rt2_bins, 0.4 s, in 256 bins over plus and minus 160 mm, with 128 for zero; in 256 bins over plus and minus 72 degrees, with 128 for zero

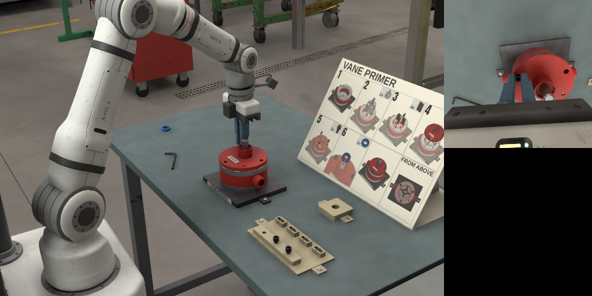R 551 169 955, -1 0 -100, 2 -100 0, 10. Camera -119 -1048 1632, 40 80 -45, 88 -47 -4

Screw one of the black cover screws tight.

0 129 128 128 128 127 43 255
